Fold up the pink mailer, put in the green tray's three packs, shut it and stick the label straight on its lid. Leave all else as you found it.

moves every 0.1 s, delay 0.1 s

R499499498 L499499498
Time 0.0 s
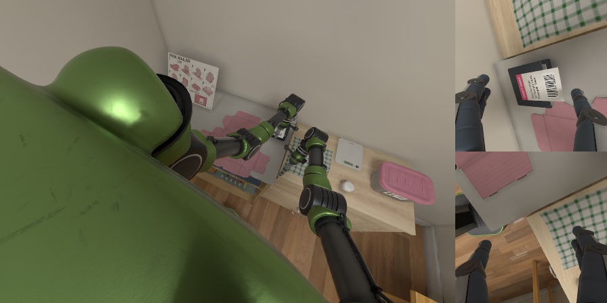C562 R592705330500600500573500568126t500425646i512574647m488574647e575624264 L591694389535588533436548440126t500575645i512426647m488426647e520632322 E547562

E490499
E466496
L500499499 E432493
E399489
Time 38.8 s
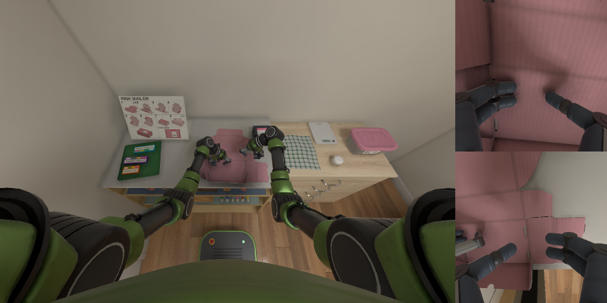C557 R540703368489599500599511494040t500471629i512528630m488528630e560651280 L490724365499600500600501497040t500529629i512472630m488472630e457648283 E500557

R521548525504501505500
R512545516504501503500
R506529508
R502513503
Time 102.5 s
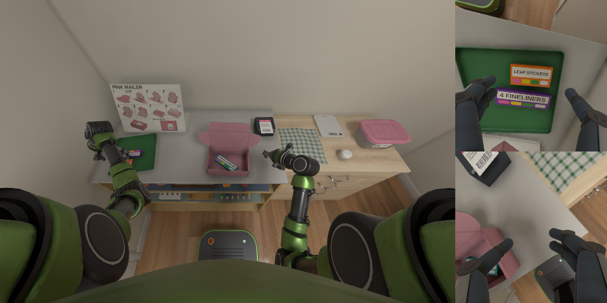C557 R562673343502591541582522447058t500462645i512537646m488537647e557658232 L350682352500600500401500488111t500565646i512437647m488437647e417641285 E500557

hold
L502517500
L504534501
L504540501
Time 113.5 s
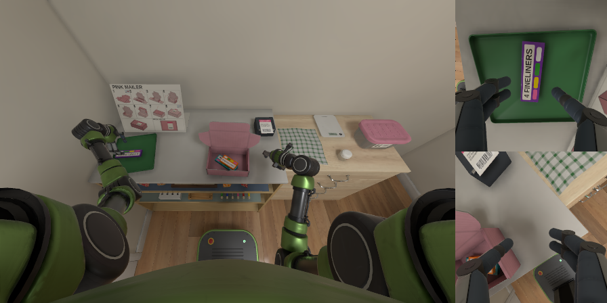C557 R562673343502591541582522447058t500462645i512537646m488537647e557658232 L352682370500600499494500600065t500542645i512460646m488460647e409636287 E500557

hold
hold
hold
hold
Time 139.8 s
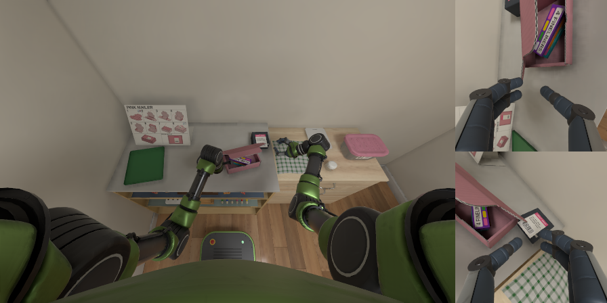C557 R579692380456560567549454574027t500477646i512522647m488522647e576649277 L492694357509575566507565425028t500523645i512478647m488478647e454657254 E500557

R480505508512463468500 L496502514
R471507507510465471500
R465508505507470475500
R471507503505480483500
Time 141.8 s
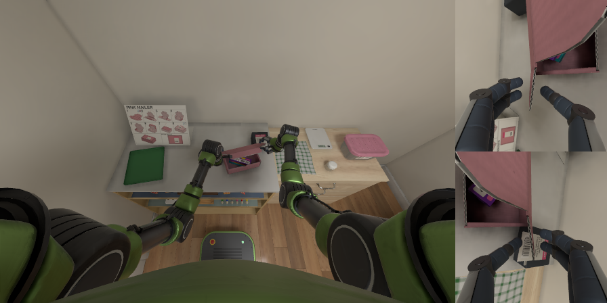C557 R561705389453572552473433569028t500477646i512522647m488522647e567645287 L493704371513573567504567426028t500523645i512478647m488478647e456655265 E500557

hold
Rt500505500i500495500m500495500 Lt500495500i500505500m500505500
Rt500505500i500495500m500495500 Lt500495500i500505500m500505500
Rt500505500i500495500m500495500 Lt500495500i500505500m500505500
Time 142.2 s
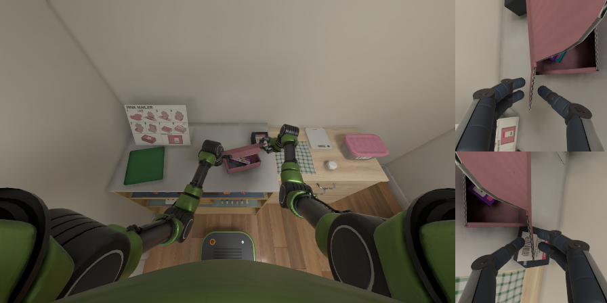C557 R561705390453572552473433569019t500482646i512517647m488518647e567645288 L493704371513573567504567426019t500519645i512483647m488482647e456655265 E500557

Rt500505500i500495500m500495500 Lt500495500i500505500m500505500
Rt500505500i500495500m500495500 Lt500495500i500505500m500505500
Rt500505500i500495500m500495500 Lt500495500i500505500m500505500
Rt500505500i500495500m500495500 Lt500495500i500505500m500505500
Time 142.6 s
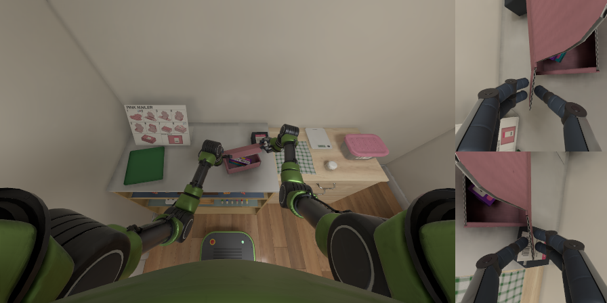C557 R561705390453572552473433569007t500488646i512512647m488512647e567645288 L493704371513573567504567426008t500513645i512488647m488488647e456655265 E500557

Rt500505500i500495500m500494500 Lt500495500i500505500m500505500
Rt500501499i500499499m500499499 Lt500499500i500501500m500501500
Rt500507496i500494497m500495497 Lt500493496i500505497m500505497
Rt500514493i500489495m500490495 Lt500487493i500510495m500510495
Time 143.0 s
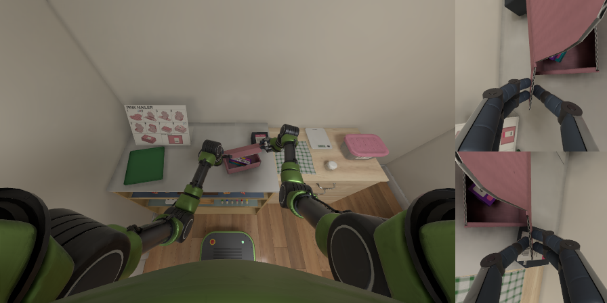C557 R561705390453572552473433569001t500491646i512509647m488509647e567645288 L493704371513573567504567426001t500509646i512492647m488492647e456655265 E500557

Rt500517491i500486494m500487494 Lt500483490i500514493m500513493
Lt500484492
Ri500486494m500487494 Lm500513494
hold
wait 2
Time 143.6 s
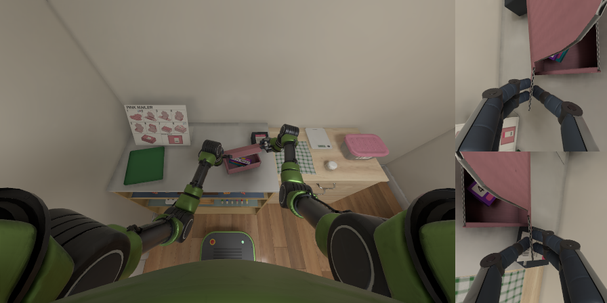C557 R561705390453572552473433569000t500493644i512508646m488508646e567645288 L493704371513573567504567426000t500507644i512493646m488493646e456655265 E500557

L498499499
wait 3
R493498491497505501500 L490498497498501498500
R486497484494509502500 L481497496496501496500
R480495480490513503500 L475496496493500493500
R479494481488515504500 L474495497491497491500
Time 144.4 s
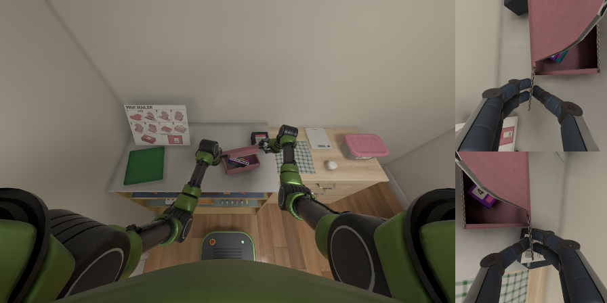C557 R558704387455573552479435573000t500493644i512508646m488508646e566646286 L489703371516575565505565424000t500507644i512493646m488493646e455655265 E500557

R481494483487517505500 L476494498490495489500
R483495485487518506500 L479495499490493489500
R485497485488519507500 L482497498491491489500
R486497485490519508500 L484498497492489489500
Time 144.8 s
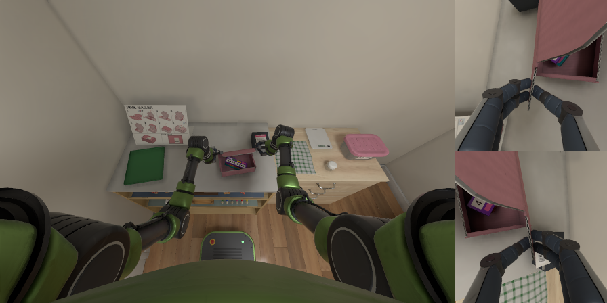C557 R553703382461578549498446584000t500493644i512507646m488508646e564648283 L483702370522579557517555418000t500507644i512494646m488492646e453654267 E500557

R487498485491520509500 L486498496493487489500
R487497485492520509500 L487498495494486489500
R487498485492521509500 L489499494495485490500
R488498486493521508500i500488494m500485493 L490499495495485490500
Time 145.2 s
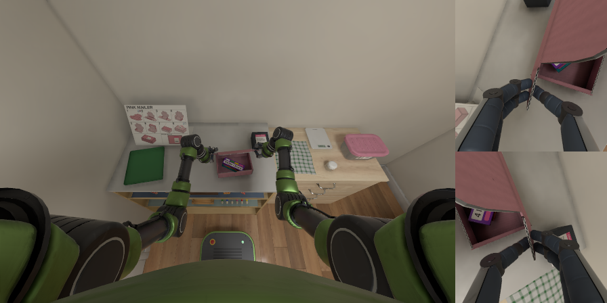C557 R548702377465579550522456587000t500493644i512506646m488509646e563650279 L478702369524581554535545418000t500508644i512494646m488492646e451654267 E500557

R488499487493521508500 L491499495495485490500
R488499487494521508500 L492499495495485490500
R488499487495521509500 L494499495496484491500i500511495m500516493
R488499487495521509500i500490495m500483492 L495499494496483491500
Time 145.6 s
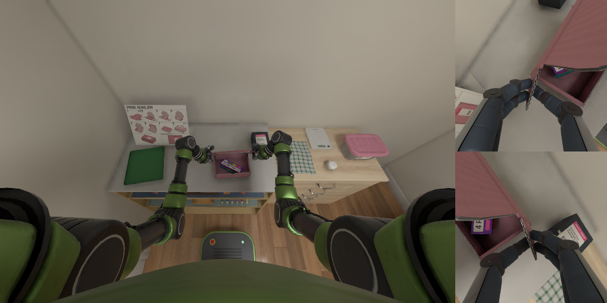C557 R545702373470581551547465581000t500493644i512506646m488510647e562652273 L475702368523581554553536423000t500507644i512495646m488491646e449655265 E500557

R488499488496521508500 L496499494497482491500
R489499488496522508500 L498500494497482491500
R489499489497522508500 L499500494498482492500
R489499490497522508500 L499500494498481492500
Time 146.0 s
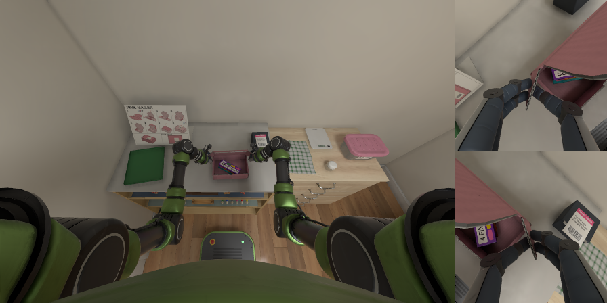C557 R541702369476581554569475568000t500493644i512506646m488510647e560655266 L474702366520581555571527435000t500507644i512494646m488491647e449656261 E500557

R488499490497522508500 L500499494498481492500
R489499491497522508500 L500499494498480492500
R489499491498522508500 L502500495499480492500
R489500491499522508500 L502500494499480492500
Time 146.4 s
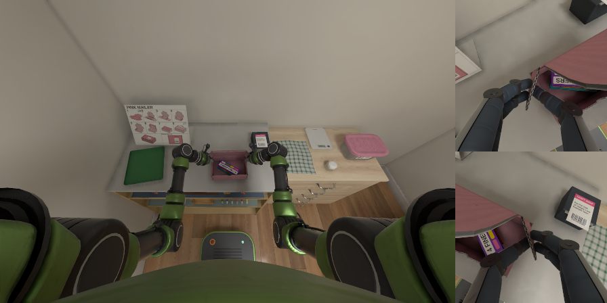C557 R538702367483581556586484549000t500493644i512506646m488510647e559657258 L473702365514581557586518452000t500507644i512494646m488491647e449657256 E500557

R489500491500522508500 L503500494500480492500
R489500491501522507500 L503500494500479492500
R489500492500522507500 L504501495501479492500
R490500493500522507500t500514493i500488494 L505501495501479492500t500485493i500510495m500518492
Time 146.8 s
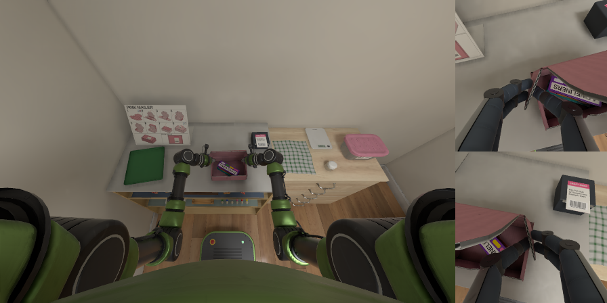C557 R534702364492580559596492525000t500493644i512507646m488509646e559658250 L474702364508581559596510474000t500507644i512495646m488490647e449658250 E500557

R490500495500522508500 L506500496501479492500
R490500496501521508500 L506500496500478491500
R491499497501521508500 L507500497501478491500
R491499497501521507500 L508500497501478491500
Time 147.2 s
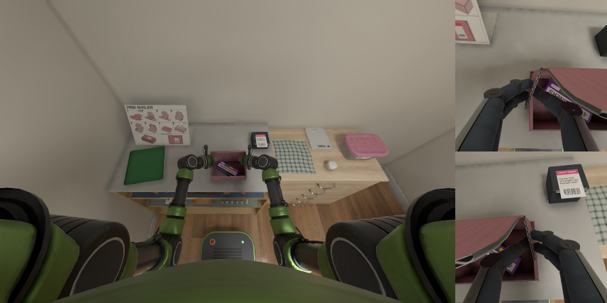C557 R531703363500580560600500500000t500493644i512507646m488509646e558658244 L476702363500580560600501499000t500508645i512495646m488490647e449658244 E500557

R492499498501521507500 L508500498502478492500
R493500498502520507500 L508500498501479493500
R495500498502514505500 L506500499501485495500
L504499499501492497500
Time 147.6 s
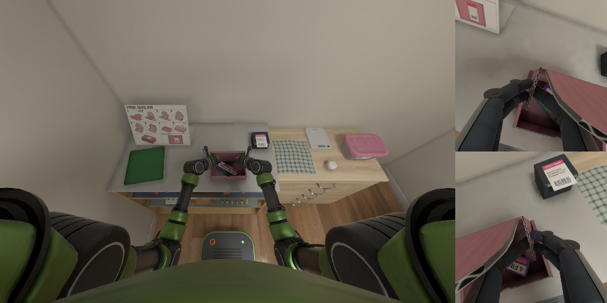C557 R529703363508580559597508476000t500493644i512506646m488509646e559658241 L478703362492580560597492523000t500508645i512495646m488491647e448658240 E500557

hold
hold
hold
R500503494506500500500 L500504494506500500500
R500507490512499500500 L500508490512501500500
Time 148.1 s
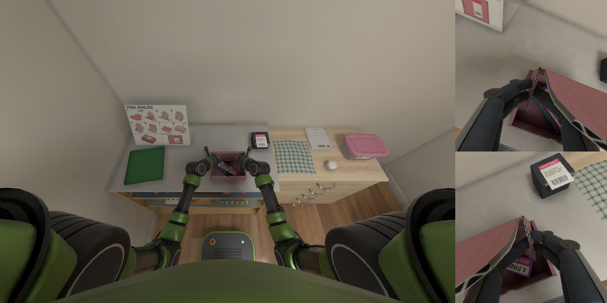C557 R528703363509580560596510473000t500493644i512506646m488509646e559658240 L479703362491580560596491528000t500508645i512495646m488491647e448658240 E500557

R500512485516498500500 L500512485517502500500
R500512484518498500500 L500512484519502501500
R500513485519497499500 L499514485519503502500
R501515487519497498500 L499515487518504503500
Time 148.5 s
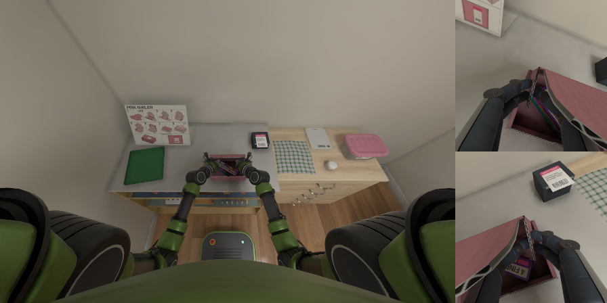C557 R528706359508570571596514476000t500493644i512507646m488509646e561658232 L479706359492569572596487524000t500508645i512494646m488492647e446658232 E500557

R502516488518495496500 L498517488517505504500
R503516489517494494500 L497516489517506505500
R503515490516492492500 L496516490516508508500
R503512492514491491500 L496513493515509509500
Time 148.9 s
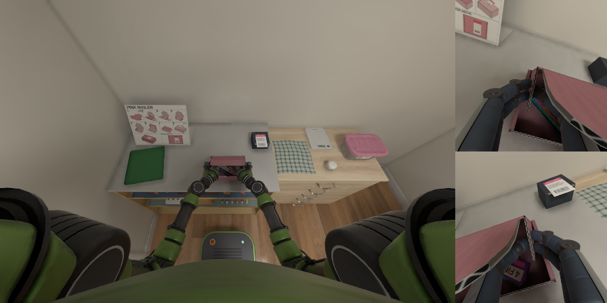C557 R529711356506553585598514484000t500493644i512507646m488509646e563657226 L479711356494553585598487516000t500508645i512494646m488492647e444657226 E500557

R502507495510493493500 L497508495510507507500
hold
R500500499502498498500
hold
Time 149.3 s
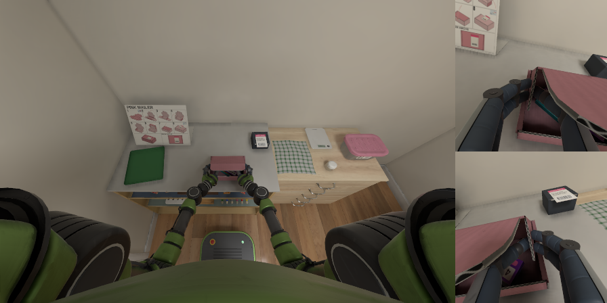C557 R530714354503541591599507493000t500493644i512507646m488509646e562657225 L478714354497541591600493507000t500508645i512494646m488492646e445657225 E500557

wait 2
Rt500507497i500494498m500491497 Lt500493497i500506498m500509496
Rt500499500i500499500m500499500 Lt500501500i500501500m500501500
Rt500498500i500501500m500501500 Lt500501500i500499500m500499500
Rt500498500i500502500m500503500 Lt500502500i500497500m500497500
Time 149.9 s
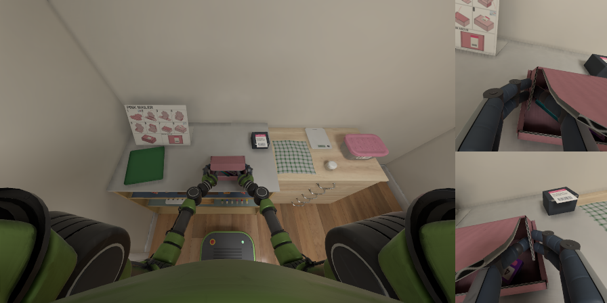C557 R530714354503541591600506494000t500492645i512508646m488509647e562657225 L478714354497541591600494506000t500509645i512493646m488492647e445657225 E500557

Rt500497499i500503499m500504499 Lt500503500i500496500m500496500
Rt500492500i500508499m500508499 Lt500508500i500491500m500492500
Rt500491501i500510500m500509500 Lt500509500i500491500m500490499
Rt500492501i500507500m500506500 Lm500494499
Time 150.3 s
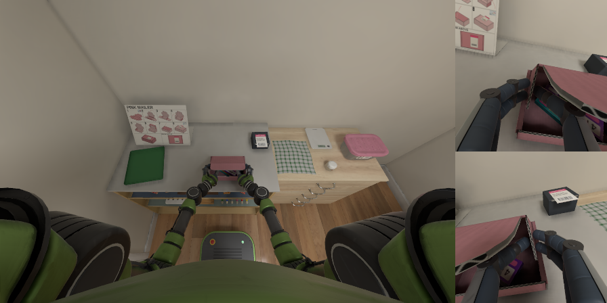C557 R529714354503541591600506494008t500488644i512512646m488514646e562657225 L478714354497541591600493506008t500513645i512489646m488487647e445657225 E500557

Ri500503501m500502501 Li500496500m500497500
Rm500499500
R500497494 L500497495
R500493486 L500493486
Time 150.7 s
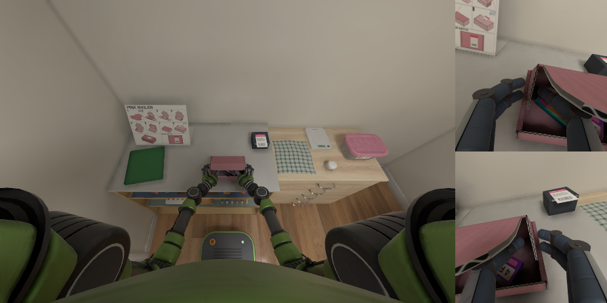C557 R529714354503541591600506494022t500480645i512519647m488520647e562657225 L478714354497541591600493506021t500519645i512482646m488480647e445657225 E500557

R500489476 L501489475
R499485467 L501484466
R500484461501496498500t500504500i500495500m500495500 L490483468499503499500
R502486458503488494500 L471483477495507497500
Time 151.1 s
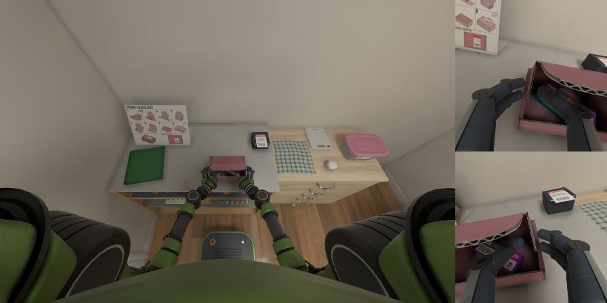C557 R529711348503541591600506494022t500480645i512519647m488519647e564655218 L478711347497541591600493506021t500519645i512481646m488480647e443655218 E500557

R503489459504478489500t500504500i500494500m500495500 L454486492491510496500t500508500i500492500m500494500
R503490464505469484500t500504500i500494500m500495500 L446488508487512496500t500516500i500484500m500485500
R499490469505464479500t500504500i500494500m500495500 L449490525483512497500t500523500i500477500m500478500
R494488475504462474500t500504500i500494500m500495500 L461493543481512499500t500526500i500474500m500474500
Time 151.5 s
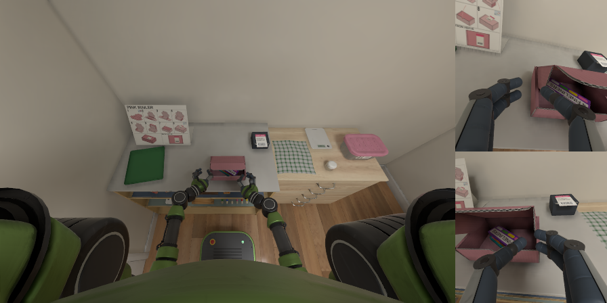C557 R530706335488538592599496515011t500485645i512512647m488513647e563652208 L466706344508548587599489497035t500527645i512475647m488475647e450654214 E500557

R487486480504463469500t500505500i500494500m500495500 L475495557479510501500t500520500i500479500m500479500
R480483487503466464500t500505500i500495500m500495500 L489497565479509502500
R475481492503470461500t500505500m500495500 L501497567478507504500
R472478497504475458500t500503500m500499500 L513499565477505506500
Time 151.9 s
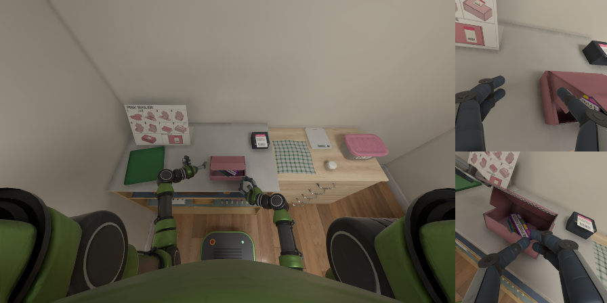C557 R525702327463542583577464553000t500490645i512506647m488508647e558651206 L457705359519566573598487487086t500552645i512449647m488449647e449658238 E500557

R470478500507482456500t500504498i500496498m500496498 L525500559477503508500
R468478502510489455500t500509495i500492496m500492496 L538503548477501509500
R467478504513496456500t500515492i500487493m500487494 L549506536477499510500
R466477503516502457500t500511494i500490495m500491496 L556508523478498512500
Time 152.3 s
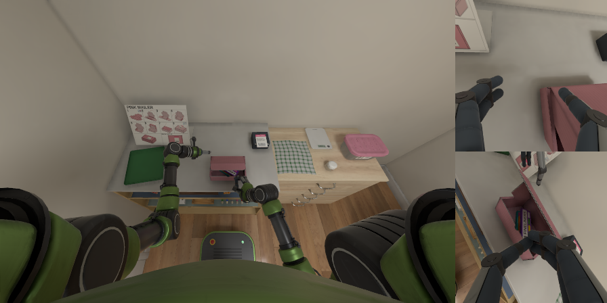C557 R515696326468556577535432564000t500495644i512503646m488504646e570653213 L463706379516584552598491485090t500554645i512447647m488447647e446654267 E500557

R468478503518507462500t500504499i500496498m500497499 L560510514480497512500
R476483501514507474500t500499501i500499500m500501501 L563511507485497509500
Ri500501500 L564511505490497506500
Ri500499500 L565512503
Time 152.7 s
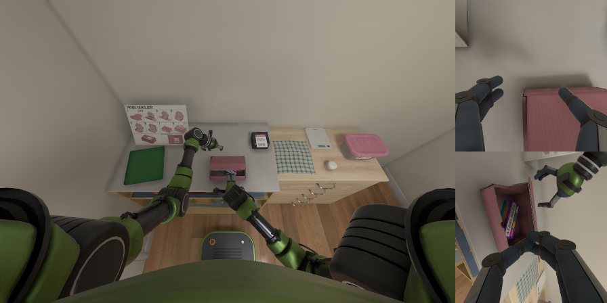C557 R505689327496549587502413549000t500495644i512502646m488503646e571657229 L482710385502595530599501489090t500554645i512447647m488447647e453647285 E500557

L560511502
L542508500
L521503500
hold
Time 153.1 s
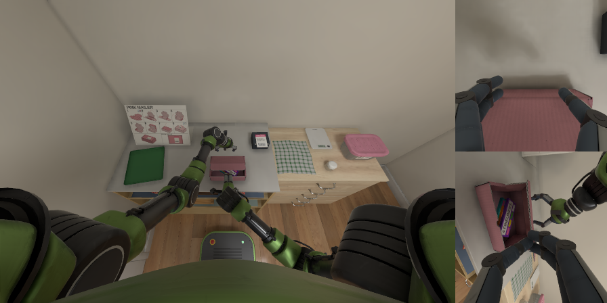C557 R504688327499547588500412547000t500495644i512503646m488504646e570657231 L502714387499597526600503491090t500554645i512447647m488447647e462642292 E500557

hold
hold
R499500500 L499502498
R500502505 L500516497498500500500
